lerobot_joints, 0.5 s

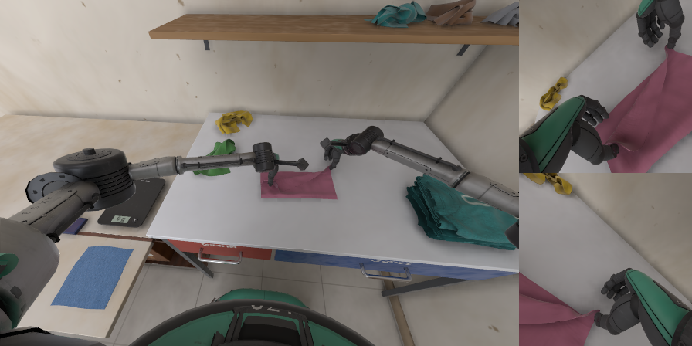R joints 66 45 -79 80 48 -48 41, 614 -218 854, 0 0 -100, 100 10 0, 35, tips 15 22 124, 21 72 125, 4 72 125, -13 72 121, -27 74 109. L joints 69 26 -89 94 31 -68 74, 522 7 851, 0 -1 -100, -100 8 0, 50, tips 15 -14 125, 21 -79 125, 4 -80 126, -13 -80 122, -27 -82 110. Torso joints 302. Base. Head 6 46. Camera 110 8 1353, 64 7 -76, 10 -99 -1
{"right_j1.pos": 66.4, "right_j2.pos": 44.8, "right_j3.pos": -78.8, "right_j4.pos": 80.4, "right_j5.pos": 48.3, "right_j6.pos": -47.6, "right_j7.pos": 41.1, "right_grip.pos": 37, "right_thumb_x.pos": 14.6, "right_thumb_y.pos": 21.9, "right_thumb_z.pos": 124.4, "right_index_x.pos": 21.1, "right_index_y.pos": 72.1, "right_index_z.pos": 125.1, "right_middle_x.pos": 3.8, "right_middle_y.pos": 71.9, "right_middle_z.pos": 125.2, "right_ring_x.pos": -12.7, "right_ring_y.pos": 72.3, "right_ring_z.pos": 121.4, "right_little_x.pos": -27.2, "right_little_y.pos": 74.2, "right_little_z.pos": 109.1, "left_j1.pos": 68.6, "left_j2.pos": 26.2, "left_j3.pos": -88.9, "left_j4.pos": 93.8, "left_j5.pos": 30.9, "left_j6.pos": -67.9, "left_j7.pos": 74.4, "left_grip.pos": 52, "left_thumb_x.pos": 15.2, "left_thumb_y.pos": -14.4, "left_thumb_z.pos": 124.5, "left_index_x.pos": 21.5, "left_index_y.pos": -78.9, "left_index_z.pos": 125.5, "left_middle_x.pos": 3.7, "left_middle_y.pos": -79.7, "left_middle_z.pos": 125.5, "left_ring_x.pos": -12.7, "left_ring_y.pos": -79.8, "left_ring_z.pos": 121.6, "left_little_x.pos": -27.5, "left_little_y.pos": -81.5, "left_little_z.pos": 109.6, "t1.pos": 301.8, "forward.pos": 0.0, "left.pos": 0.0, "turn_left.pos": 0.0, "pan.pos": 5.8, "tilt.pos": 45.8}

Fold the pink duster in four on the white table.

{"right_j1.pos": 70.0, "right_j2.pos": 46.9, "right_j3.pos": -76.6, "right_j4.pos": 82.5, "right_j5.pos": 54.0, "right_j6.pos": -51.1, "right_j7.pos": 35.1, "right_grip.pos": 37, "right_thumb_x.pos": 14.8, "right_thumb_y.pos": 21.7, "right_thumb_z.pos": 124.5, "right_index_x.pos": 21.1, "right_index_y.pos": 72.1, "right_index_z.pos": 125.1, "right_middle_x.pos": 3.8, "right_middle_y.pos": 72.3, "right_middle_z.pos": 125.2, "right_ring_x.pos": -12.6, "right_ring_y.pos": 72.6, "right_ring_z.pos": 121.4, "right_little_x.pos": -27.3, "right_little_y.pos": 74.4, "right_little_z.pos": 109.1, "left_j1.pos": 70.4, "left_j2.pos": 21.4, "left_j3.pos": -88.3, "left_j4.pos": 81.9, "left_j5.pos": 34.7, "left_j6.pos": -62.7, "left_j7.pos": 68.9, "left_grip.pos": 73, "left_thumb_x.pos": 15.1, "left_thumb_y.pos": -4.5, "left_thumb_z.pos": 124.5, "left_index_x.pos": 21.5, "left_index_y.pos": -88.9, "left_index_z.pos": 125.5, "left_middle_x.pos": 3.7, "left_middle_y.pos": -89.6, "left_middle_z.pos": 125.5, "left_ring_x.pos": -12.7, "left_ring_y.pos": -89.6, "left_ring_z.pos": 121.7, "left_little_x.pos": -27.7, "left_little_y.pos": -91.5, "left_little_z.pos": 108.4, "t1.pos": 302.2, "forward.pos": -0.1, "left.pos": 0.0, "turn_left.pos": 0.0, "pan.pos": 5.8, "tilt.pos": 45.8}
